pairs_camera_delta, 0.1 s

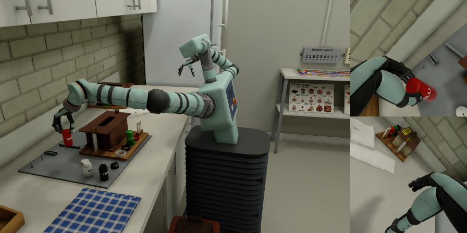R 79 -288 1876, 1 93 38, -95 -10 28, 81, tips 13 -10 103, 18 89 104, 3 90 105. L -444 57 1111, 1 92 38, 99 5 -15, 29, tips 13 -18 105, 20 -60 105, 5 -60 105. Base. Camera 640, -1 -93 -38

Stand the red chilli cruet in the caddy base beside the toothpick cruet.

R: position x=+0 y=+0 z=+0 rotation rx=+0.0 ry=+0.0 rz=+0.0 thumb thumb_x=+0 thumb_y=+0 thumb_z=+0 | L: position x=+9 y=-46 z=-9 rotation rx=-0.1 ry=+4.8 rz=+2.2 grip=-14 thumb thumb_x=+0 thumb_y=-3 thumb_z=+0 index index_x=-1 index_y=+2 index_z=+0 middle middle_x=+0 middle_y=+2 middle_z=+0 | base forward=+0 left=+0 turn_left=+0.0
